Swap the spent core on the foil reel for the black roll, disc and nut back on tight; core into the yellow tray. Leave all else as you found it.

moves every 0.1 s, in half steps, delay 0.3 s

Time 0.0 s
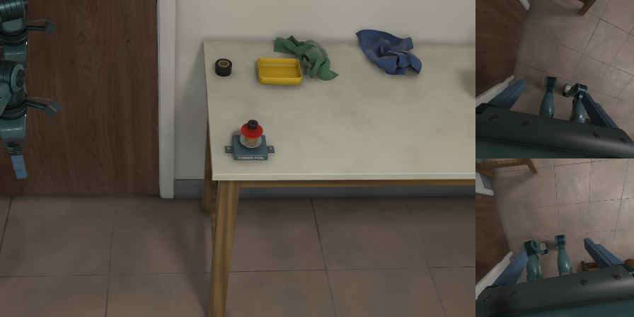C545 R402754497501600500521500402110e386712424 L383763570500600499522499402110e341720630

hold
B502500498
B509499494
B518498488
B527497482
B536497476
B543496471
B550494467
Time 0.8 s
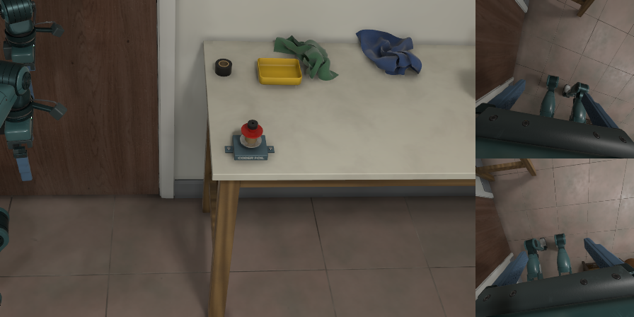C545 R407754494501600500518500402110e388712423 L390762568500600499519499402110e347720629

B555493463
B559493460
B563493458
B566492456
B568491454
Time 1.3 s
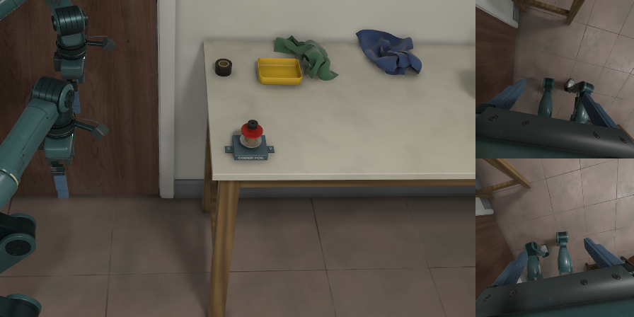C545 R431754483501600500506500400110e402712415 L423762558500600499507499400110e386720625

B567491454
B566492455
B564492457
B561493459
B556493462
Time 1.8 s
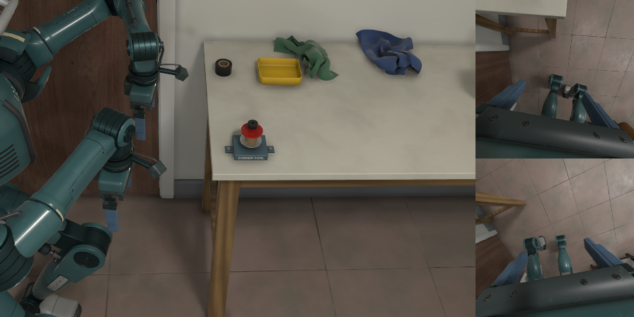C545 R461754462501600500489500401110e421712401 L467763538500600499490499401110e441720610

B550494466
B544495470
B537496475
B528497481
B520498486
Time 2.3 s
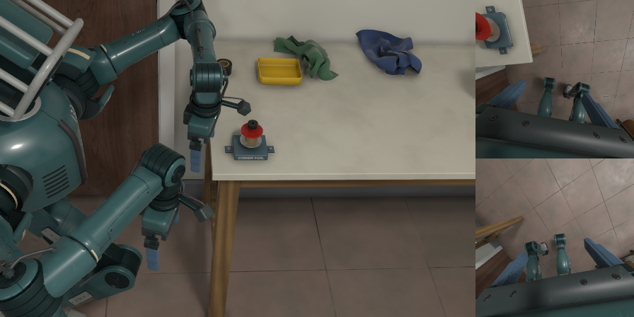C545 R484754441500600500474500403110e436712385 L501763514500600499475499403110e487720589

B511499492
hold
hold
L503500518500526500460
L512502535500556500460
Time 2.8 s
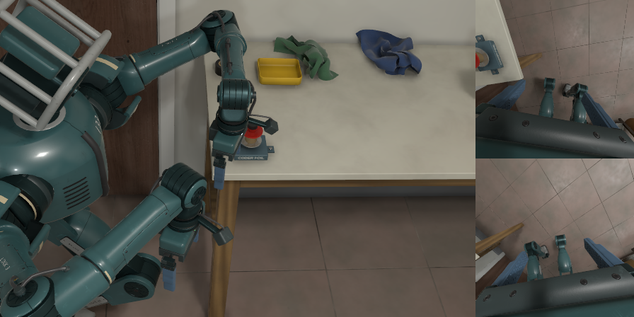C545 R492754431500600500469500405110e441712377 L513763504499600500470499405110e506720578

L517502550500578500460
L517500557500590500460
L518500560502596501460e479520543
L519502562502600501468e476520544
L520502561500600500500e474522543
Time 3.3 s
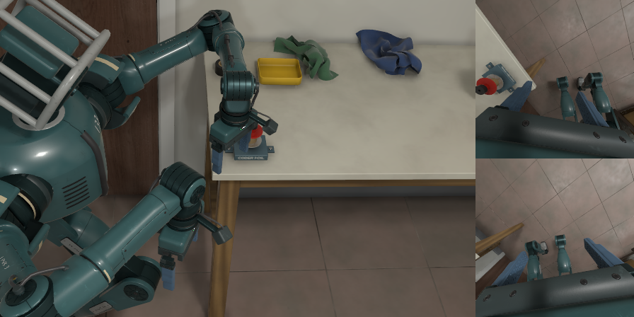C545 R492754432501600500469500405110e441712377 L515763513500600499431499428081e504724583

L519502562500598500500e474522540
L519502562501600498500e473522537
L520502561501600498500e471518536
L519502562502600501500e472514532
L519500562502598501500
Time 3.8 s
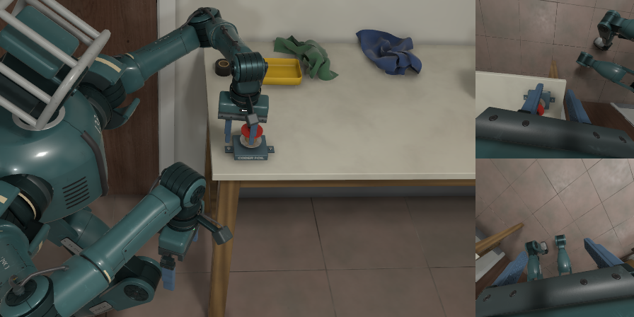C545 R492754432501600500469500405110e441712377 L520763530500600500401500513045e497731596

L519502562500600500500
L518502560500600500500
L518502560500598500500
L518502560500598500500
L517504554500596500500
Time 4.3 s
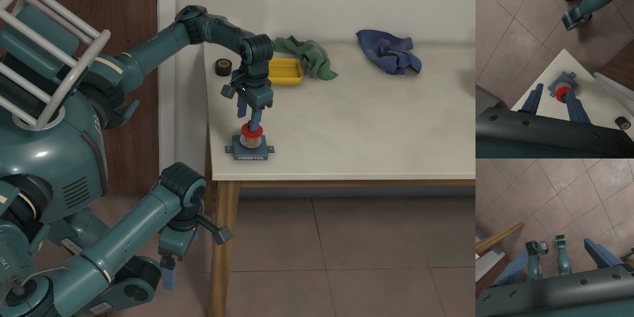C545 R492754432500600500469500405110e441712377 L525764547500600500453500589045e489735605

L514508543500584500500
L510516529500554500500
L507522520500522500500
L503516511
hold
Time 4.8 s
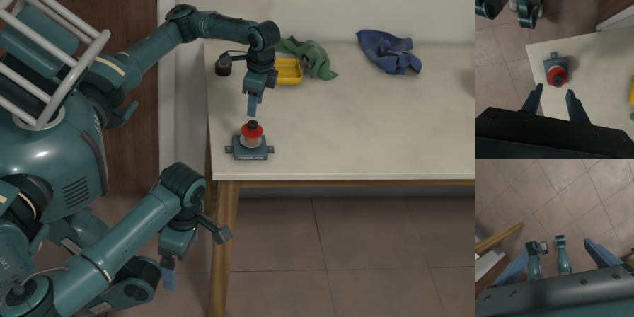C545 R492754432501600500469500405110e441712377 L530765561500600499535501594045e483739610

hold
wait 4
L502500497
hold
hold
hold
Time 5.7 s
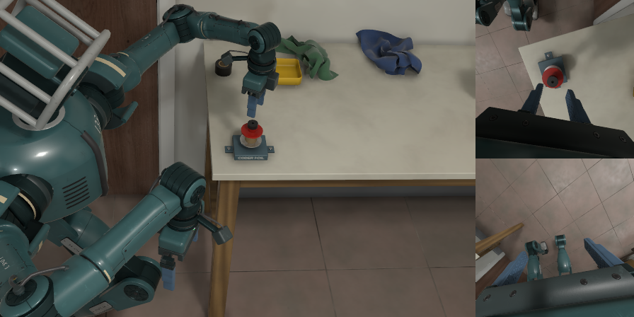C545 R492754432500600500469500405110e441712377 L530768563500600499539501592045e481740612

L498510499500510500493
L498522496502518501500
L498530496503524499500
L499534497501526498500
L499534497500520500500
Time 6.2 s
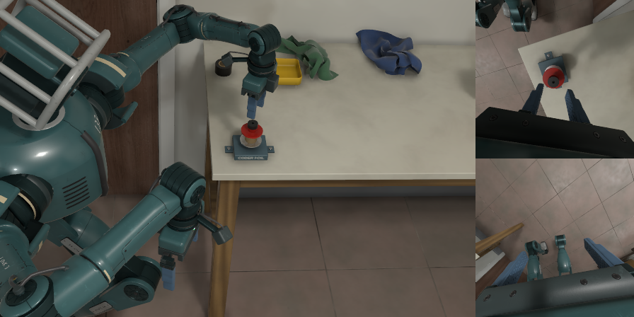C545 R492754432501600500469500405110e441712377 L530769562500600500544500590039e481740612

L499532497500512500500
L498532499500506500500
L500530500
L500518500
hold
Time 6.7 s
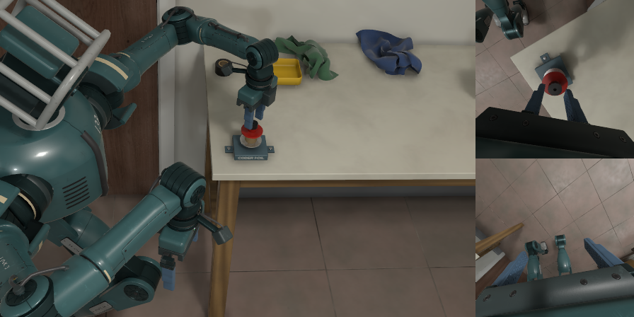C545 R492754432500600500469500405110e441712377 L530778561500600501559499581038e480742612

hold
L500500500500500500479
hold
hold
hold
hold
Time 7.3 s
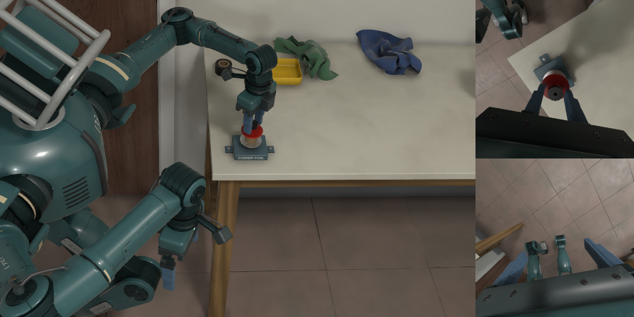C545 R492754432500600500469500405110e441712377 L530782561500600501559499581038e479742613

hold
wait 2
L500500500500452500500e498494499
L500500500498402499500
L498500499498386499500
L498500499501386498500
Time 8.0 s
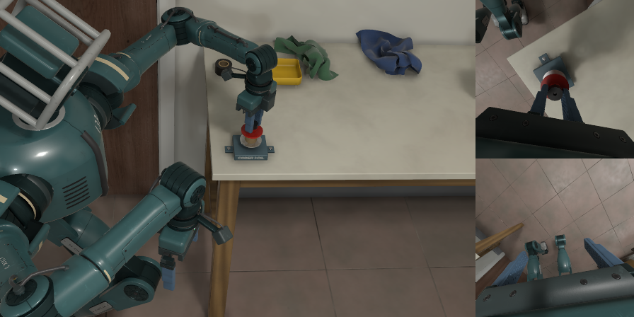C545 R492754432500600500469500405110e441712377 L530782561500600501555499583027e479742613

L498500499501384498500
L499498497501384498500
L499498497501384498500
Re499500502 L499498497501384498500e500494500
L499498497499384497500
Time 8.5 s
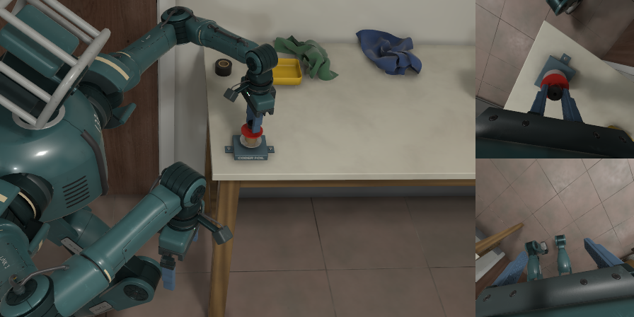C545 R492754432500600500469500405110e441712377 L530781562500600500452500588027e479742613

L500498496499386497500
L500498496499386497500
L500498496499384497500
L502498497499384497500
L502498497500386496500
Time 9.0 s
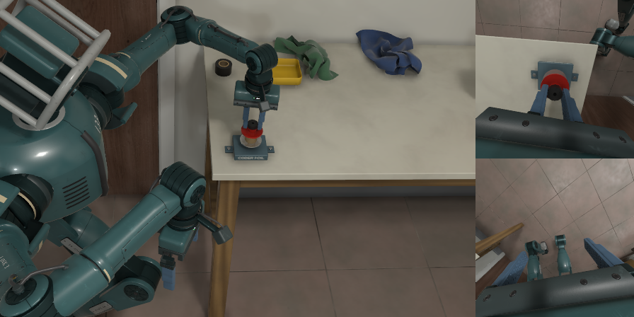C545 R492754432501600500469500405110e441712377 L530781562499600501400500496027e479742613

L502498497500386496500e498496499
L502498497500384496500
L504498498502384497500
L504498498502384497500
L504498498502384497500
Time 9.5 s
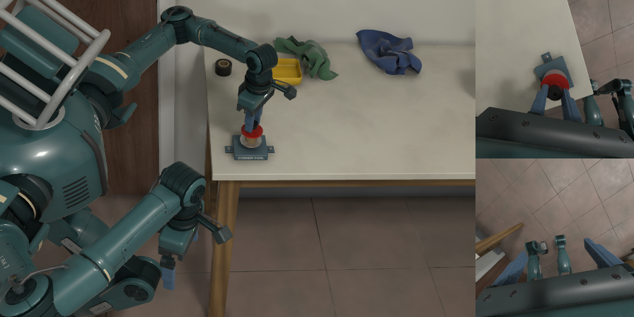C545 R492754432501600500469500405110e441712377 L530781562499600500458500409027e479742613

L504498498502384497500
Re500502500 L503498499502384497500e500492500
L503498499502384497500
L503498499501386498500
L503498499501384498500
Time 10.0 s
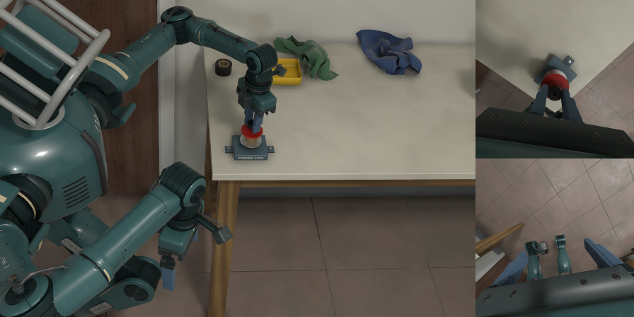C545 R492754432501600500469500405110e441712377 L530781561499600500563500422027e479742613

L503498499501384498500
L502498501501400498510
L502498501501484498508
L500500500501572498500
L500500500502612501500
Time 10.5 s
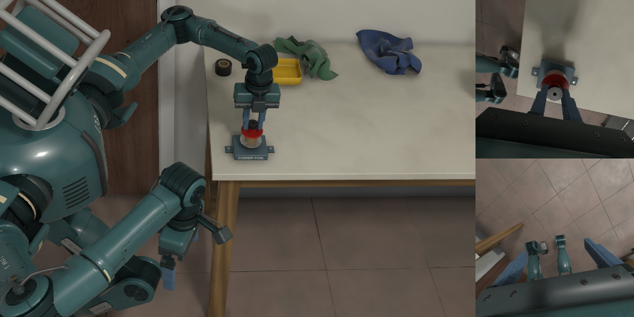C545 R492754432500600500469500405110e441712377 L530781561499600500598501519027e479741613

L500500500502618501500
L500500500499616502500e497494498
L499500502499618502500
L500500500499618502500
L500502500501618503500
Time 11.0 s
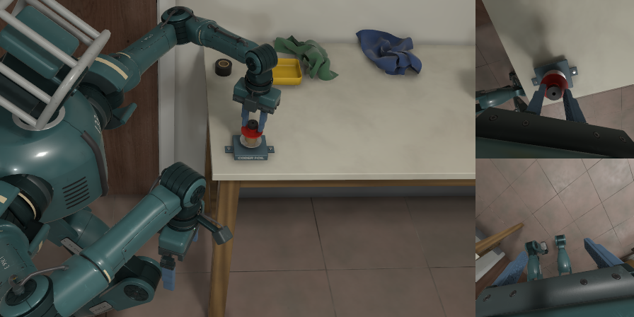C545 R492754432500600500469500405110e441712377 L530781561500600501586500449035e479742613

L500500500502618501500
L500500500500618500500
L500500500499618502500
L500500500501618503500
L500500500502618501500e498496499
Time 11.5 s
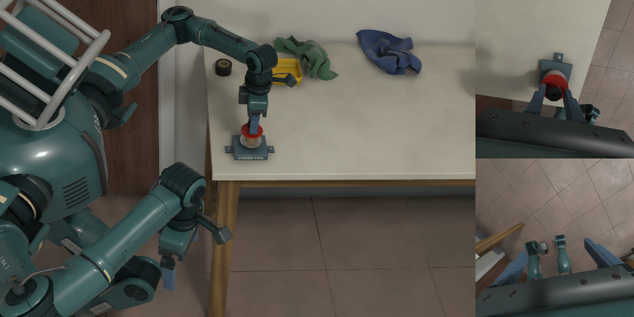C545 R492754432500600500469500405110e441712377 L530781561500600501491501400035e479742613

L500500500500616500500
L500500500499616502500
L500500500501618503500
L500500500500618500500
L500500500500618500500
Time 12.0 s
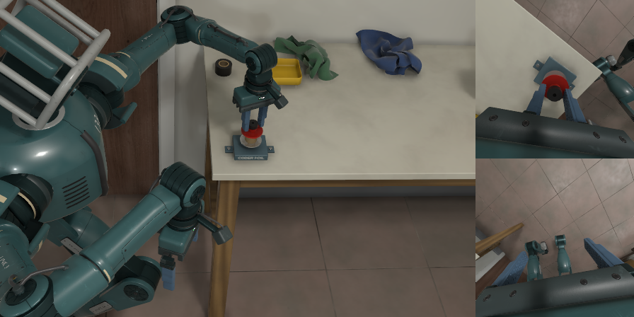C545 R492754432501600500469500405110e441712377 L530781561500600500406500465035e479741613

L500500500501616503500
L500500500501618503500e499496497
L500500500499618502500
L500500500500600500488
L500500500500516500500
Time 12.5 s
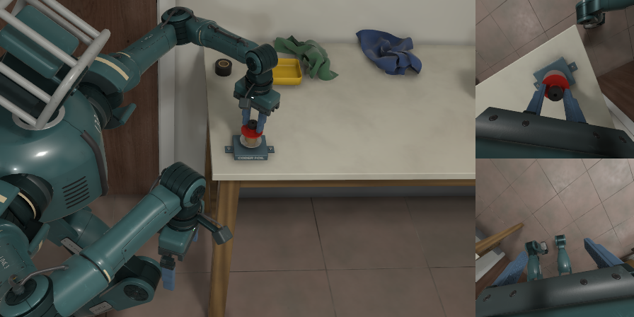C545 R492754432500600500469500405110e441712377 L530781561500600501428499569035e479742613

L500500500500430500500
L499500497499390497500
L499498497499382497500
Re500502500 L499498497498380499500e500494500
L499498497498380499500
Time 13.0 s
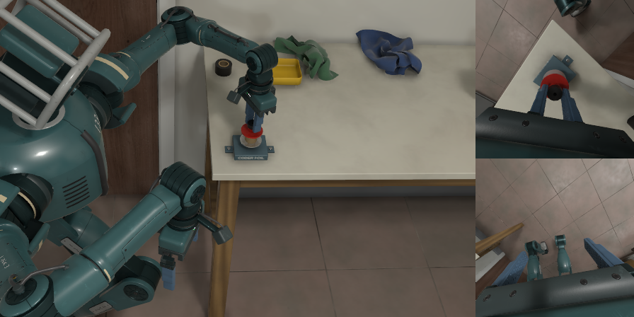C545 R492754432500600500469500405110e441712377 L530781562500600501440499580027e479742613

L502498497499380497500
L502498497501382498500
L501498498499380497500
L501498498499380497500
L501498498499382497500
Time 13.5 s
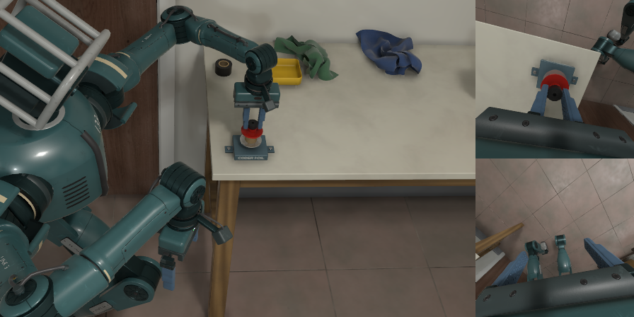C545 R492754432500600500469500405110e441712377 L530781561500600501402500481026e479742613

L501498498499382497500e498496499
L501498498499382497500
L501498498499384497500
L501498498501382498500
L499498497501382498500
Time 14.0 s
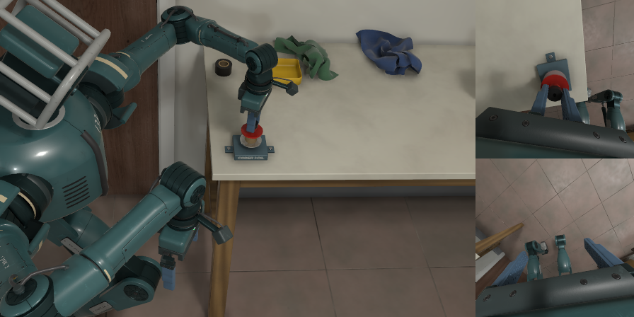C545 R492754432500600500469500405110e441712377 L530781561500600500476500403025e479742613

L499498497499384497500
Re500502500 L499498497499384497500e497494501
L499498497499382497500
L499498497499382497500
L502498497499382497500
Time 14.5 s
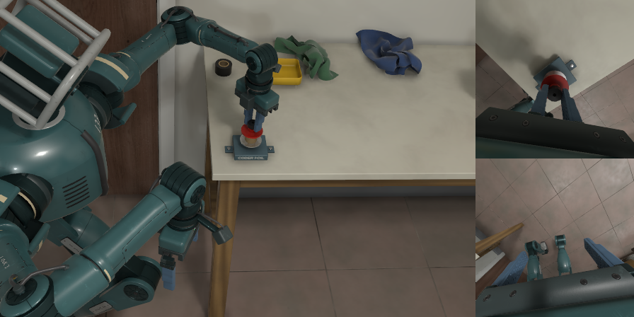C545 R492754432500600500469500405110e441712377 L530781562500600501576500436025e479742613

L502498497499390497500
L502498497499432497500
L502498497500476500500
hold
L502498497499502497500
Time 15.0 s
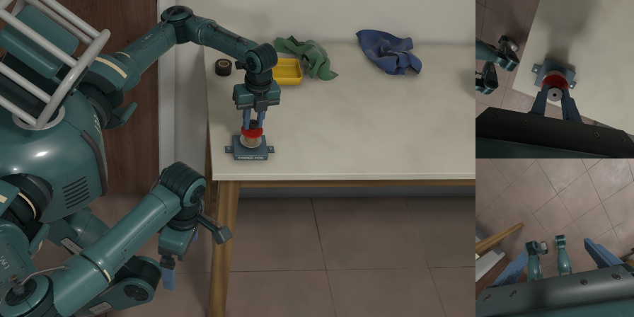C545 R492754432501600500469500405110e441712377 L530781562500600501594500534025e479741613

hold
hold
L500500500500500500500
hold
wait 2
L502500497498550499510
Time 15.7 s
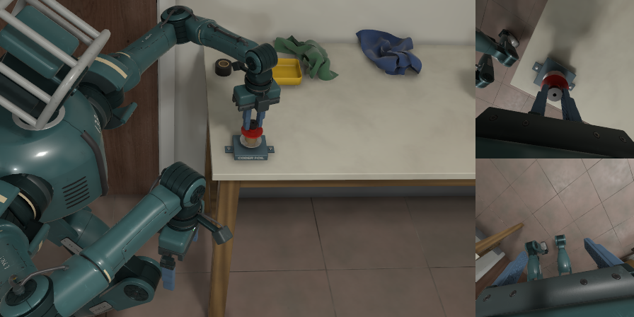C545 R492754432501600500469500405110e441712377 L530781562500600501592500539025e479742613

L503500495499600502500
L503500495499616502500
L501500498499616502500
L500498500500616500500
L500500500500614500500
L500500500499614502500
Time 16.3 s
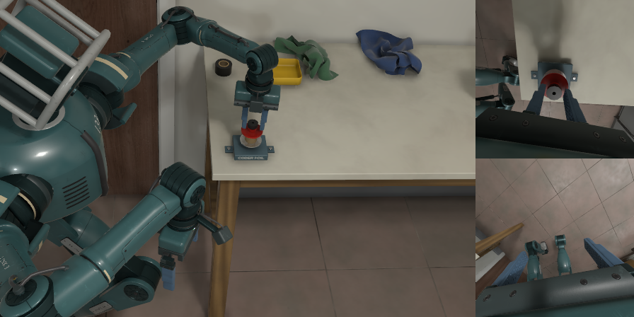C545 R492754432500600500469500405110e441712377 L530781561500600500598500481035e479742613

L500500500501616503500e498496499
L500500500502616501500
L500500500500614500500
L499502502499614502500
L500500500501616503500
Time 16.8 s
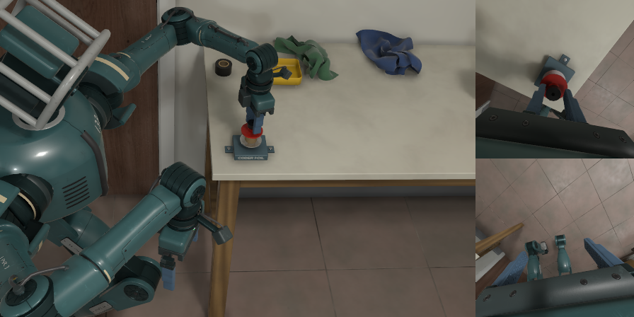C545 R492754432501600500469500405110e441712377 L530781561500600500527500404035e479742613

L500500500501616503500
L500500500500616500500
L500500500500616500500
Re500502500 L500500500501614503500e500494500
L500500500501616503500
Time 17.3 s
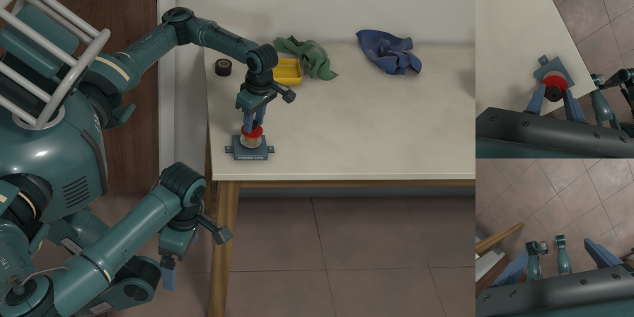C545 R492754432500600500469500405110e441712377 L530781561500600500427500432035e480742613

L500498500500616500500
L500500500500616500500
L500500500499616502500
L500500500499616502500
L500500500500614500500
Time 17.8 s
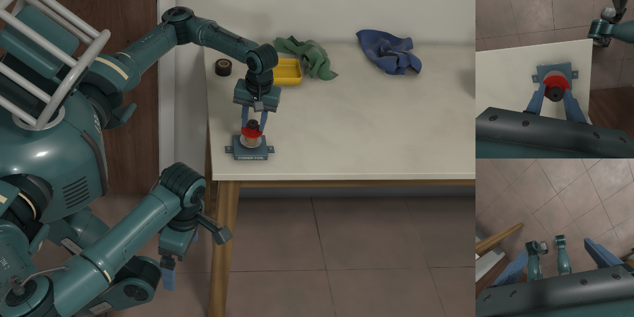C545 R492754432500600500469500405110e441712377 L530781561500600501407500536035e479742613

L500500500500614500500
L500500500501614503500
Re498500499 L500500500501616503500e500494500
L500500500500600500487
L500500500498518499500
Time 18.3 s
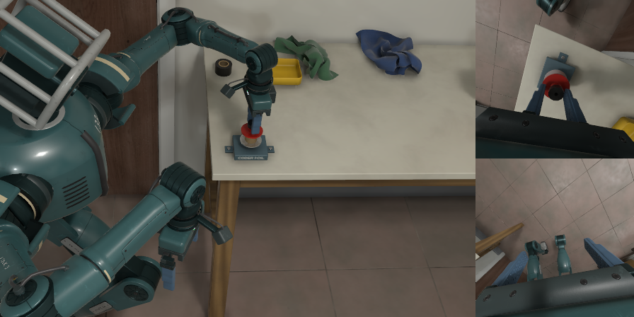C545 R492754432500600500469500405110e441712377 L530781561500600500490500599035e479743613

L500502500500430500500
L499500497500392500500
L499500497501384498500
L499500497501382498500
L500500496499384497500
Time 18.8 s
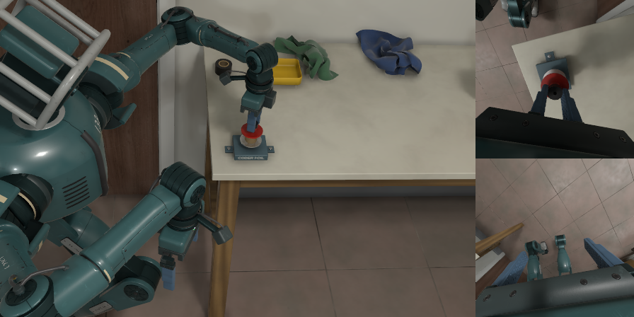C545 R492754432500600500469500405110e441712377 L530781561500600500527500596025e479742613

L499500495499384497500
L499500495498382499500e499494497
L500500493498382499500
L501500494499384497500
L502500492499384497500
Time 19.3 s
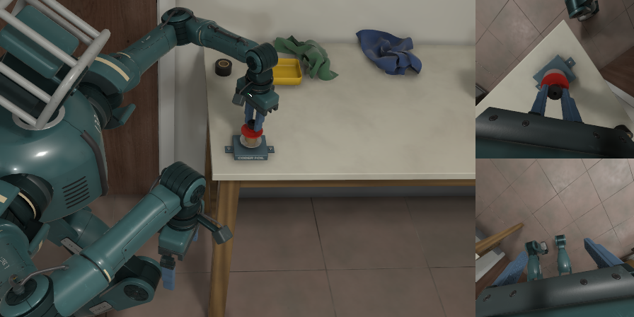C545 R492754432501600500469500405110e441712377 L530781562500600501426499568025e479743613

L502500492498382496500
L504500493498382496500
L504500493498382496500
L504500493499382497500
Re499500502 L506500494500382496500e500494500
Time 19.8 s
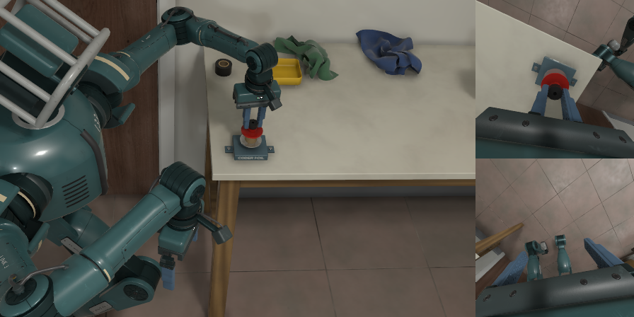C545 R491754432501600500469500405110e441712377 L530781562499600501406500465025e479742613

L506500494500384496500
L508500495500382496500
L508500495500382496500
L507500497500382496500
L507500497500382496500
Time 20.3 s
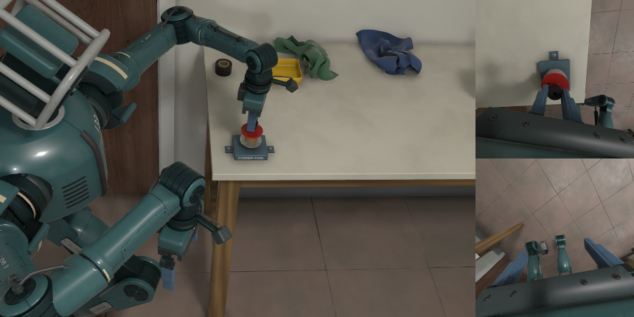C545 R491754432501600500469500405110e441712377 L529781562499600501489501401025e479742613

L507500497500384496500
L505500499500384496500
L505500499500382496500e497494501
L505500499500382496500
L503500499500390496500
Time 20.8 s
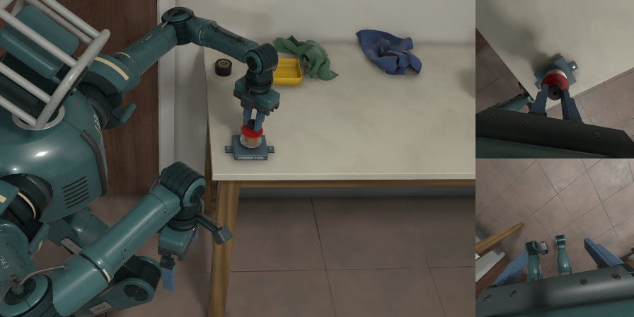C545 R492754432501600500469500405110e441712377 L530781561499600501584501445025e480742613

L503500499499430497500
hold
L503500499501496498500
hold
L503500499500508500510
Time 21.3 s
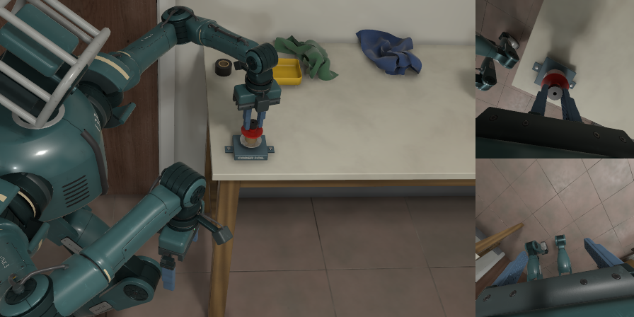C545 R492754432500600500469500405110e441712377 L530781561500600500593500536025e479742613

L503500499500548500500
L500500500500592500500
L498500499500610500500
L500500500499614502500
L500500500499616502500
